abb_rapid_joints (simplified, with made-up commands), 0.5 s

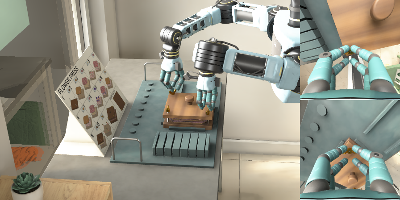R joints 86 51 -93 99 -93 84 12, 492 -227 108, 0 0 -100, -81 -58 0, 10, tips 18 -14 131, 19 13 131, -19 13 131, -19 -13 131. L joints 104 4 -110 102 -79 69 -16, 353 -61 108, 0 0 -100, -33 -94 0, 1, tips 19 9 131, 19 -8 130, -19 -9 130, -19 8 131. Torso joints 687. Base. Camera 365 1614 1028, 11 -88 -47, -99 -9 -5
T_ROB_R: MoveAbsJ [86.2,51.0,-93.0,98.5,-93.4,84.1,12.2], v10, fine, tool0;
T_ROB_R: g_MoveTo 10.2;
T_ROB_R: Set_thumb [18.5,-13.5,131.0];
T_ROB_R: Set_index [18.6,12.9,131.2];
T_ROB_R: Set_middle [-18.6,13.2,131.0];
T_ROB_R: Set_ring [-18.6,-13.1,131.0];
T_ROB_L: MoveAbsJ [104.2,3.9,-109.9,102.0,-79.4,68.8,-15.9], v10, fine, tool0;
T_ROB_L: g_MoveTo 1.1;
T_ROB_L: Set_thumb [18.6,8.8,130.5];
T_ROB_L: Set_index [18.6,-8.5,130.4];
T_ROB_L: Set_middle [-18.6,-8.7,130.4];
T_ROB_L: Set_ring [-18.6,7.8,130.5];
Set_torso [687.3];
Set_base [0.0,0.0,0.0];

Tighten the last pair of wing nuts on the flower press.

T_ROB_R: MoveAbsJ [88.4,64.7,-91.3,115.3,-92.2,87.8,-56.2], v150, fine, tool0;
T_ROB_R: g_MoveTo 10.3;
T_ROB_R: Set_thumb [18.5,-13.4,130.9];
T_ROB_R: Set_index [18.6,13.1,131.3];
T_ROB_R: Set_middle [-18.6,13.4,131.1];
T_ROB_R: Set_ring [-18.6,-13.9,130.8];
T_ROB_L: MoveAbsJ [109.7,7.9,-113.1,95.3,-71.3,68.9,39.1], v150, fine, tool0;
T_ROB_L: g_MoveTo 7.9;
T_ROB_L: Set_thumb [18.6,12.1,131.2];
T_ROB_L: Set_index [18.6,-11.7,131.4];
T_ROB_L: Set_middle [-18.6,-11.6,131.4];
T_ROB_L: Set_ring [-18.6,12.1,131.4];
